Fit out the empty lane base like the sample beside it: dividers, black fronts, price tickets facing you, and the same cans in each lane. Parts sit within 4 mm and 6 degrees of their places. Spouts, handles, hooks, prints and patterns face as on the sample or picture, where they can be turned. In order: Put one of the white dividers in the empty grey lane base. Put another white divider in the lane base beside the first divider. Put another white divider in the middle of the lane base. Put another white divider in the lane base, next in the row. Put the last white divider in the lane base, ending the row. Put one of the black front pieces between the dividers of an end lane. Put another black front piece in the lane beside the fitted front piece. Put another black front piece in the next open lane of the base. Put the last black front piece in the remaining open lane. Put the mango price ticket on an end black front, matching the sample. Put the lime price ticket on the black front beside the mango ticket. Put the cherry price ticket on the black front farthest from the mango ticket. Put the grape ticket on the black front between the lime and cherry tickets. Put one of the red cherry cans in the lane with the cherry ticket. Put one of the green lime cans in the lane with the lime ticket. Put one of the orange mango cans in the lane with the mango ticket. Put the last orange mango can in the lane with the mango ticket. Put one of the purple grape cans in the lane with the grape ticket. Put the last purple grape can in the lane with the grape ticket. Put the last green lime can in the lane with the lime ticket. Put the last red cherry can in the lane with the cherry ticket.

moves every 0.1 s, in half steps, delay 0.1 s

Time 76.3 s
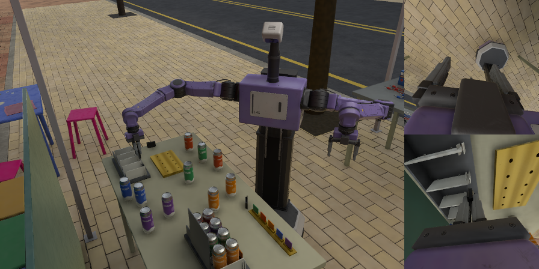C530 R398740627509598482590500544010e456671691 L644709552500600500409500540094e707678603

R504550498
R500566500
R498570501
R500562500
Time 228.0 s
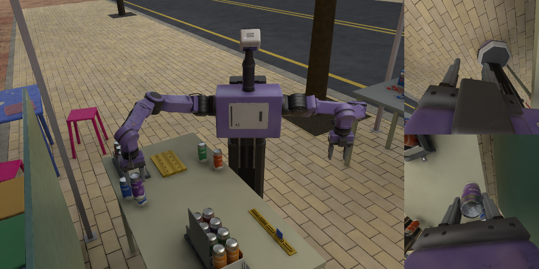C530 R418702518501600501407501465049e433650598 L638711551500600501402500518053e683684618

B460502433
B456503428
L501500502 B455503424
R503496501 B455503424
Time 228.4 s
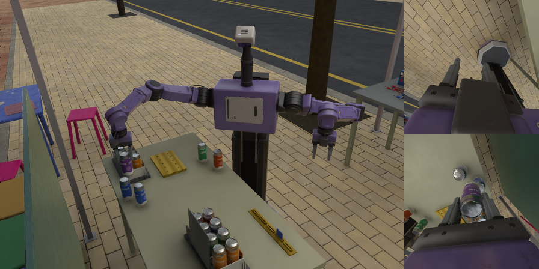C530 R398702564500600500401500484049e428651637 L620710553500600500407500537053e678684610

R501496502 B457503429
B460503435
B466502444
R503498497 B474501457
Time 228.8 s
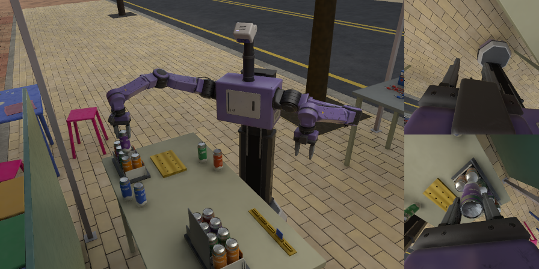C530 R387702615500600500400500504049e432651681 L602710559500600500417500555053e670683601

L502502495 B483501472
R502500490 B492501486
R501500488 L502502495
R500500491
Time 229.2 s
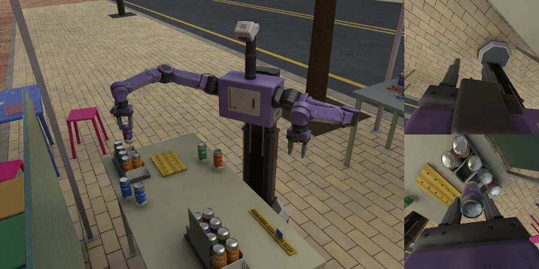C530 R386702632500600499401500511049e437650699 L597710561500600500421500561053e666683599

hold
hold
hold
R499498503500510500500
